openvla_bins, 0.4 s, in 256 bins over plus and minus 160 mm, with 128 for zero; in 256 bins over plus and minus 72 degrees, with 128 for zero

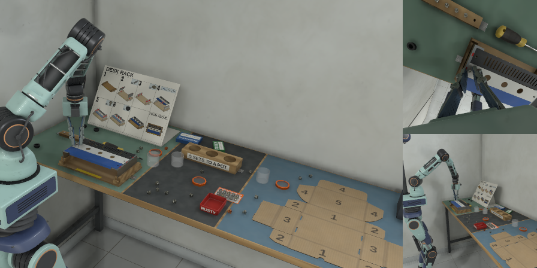R -518 24 1775, -9 89 45, 97 -3 26, 17. Base. Camera 962, 9 -89 -45

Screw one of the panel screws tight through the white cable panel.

127 128 129 127 142 135 0 128 128 128
